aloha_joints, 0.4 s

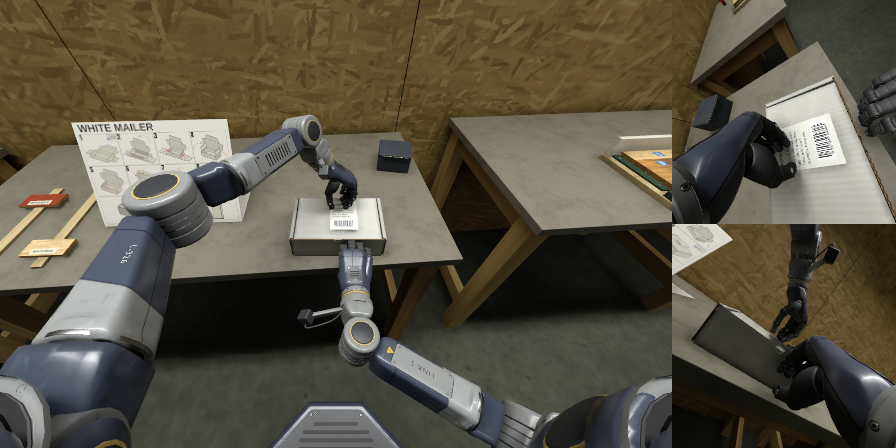R joints 58 18 -117 102 -63 -62 81, 485 -28 42, 71 -1 -71, 71 0 71, 16, tips 15 31 124, 21 63 125, 4 63 125, -12 62 121, -27 65 110. L joints 3 85 -87 34 105 -68 -45, 630 -8 95, -8 14 -99, -30 94 16, 25, tips 15 -27 124, 21 -67 126, 3 -67 126, -13 -67 122, -28 -69 110. Torso joints 531. Base. Head 0 48. Camera 111 0 591, 67 0 -74, 0 -100 0
[0.053, 1.490, -1.510, 0.593, 1.834, -1.195, -0.780, 0.26, 0.015, -0.027, 0.124, 0.021, -0.067, 0.126, 0.003, -0.067, 0.126, -0.013, -0.067, 0.122, -0.028, -0.069, 0.110, 1.017, 0.307, -2.041, 1.785, -1.106, -1.088, 1.418, 0.17, 0.015, 0.031, 0.124, 0.021, 0.063, 0.125, 0.004, 0.063, 0.125, -0.012, 0.062, 0.121, -0.027, 0.065, 0.110, 0.531, 0.000, 0.000, 0.000, 0.000, 0.836]

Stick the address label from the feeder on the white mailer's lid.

[0.146, 1.477, -1.547, 0.804, 1.801, -1.159, -0.661, 0.31, 0.015, -0.028, 0.124, 0.021, -0.069, 0.127, 0.004, -0.074, 0.127, -0.013, -0.067, 0.122, -0.028, -0.069, 0.109, 1.003, 0.289, -1.997, 1.760, -1.112, -1.051, 1.414, 0.17, 0.015, 0.032, 0.124, 0.021, 0.063, 0.125, 0.004, 0.063, 0.125, -0.012, 0.062, 0.121, -0.028, 0.065, 0.109, 0.531, 0.000, 0.000, 0.000, 0.001, 0.835]
